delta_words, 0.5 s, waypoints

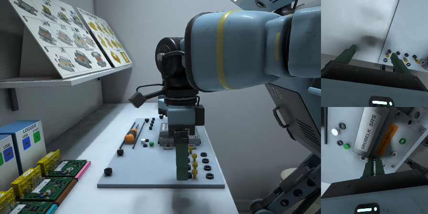R 45 257 696, 0 100 0, 83 0 56, 8. L 36 215 430, 0 100 0, 6 0 100, 101. Base. Camera 308, -1 23 97, 100 4 0

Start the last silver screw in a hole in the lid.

R down 3 cw 29 open 15 L up 1 tipaway 0 B500500500
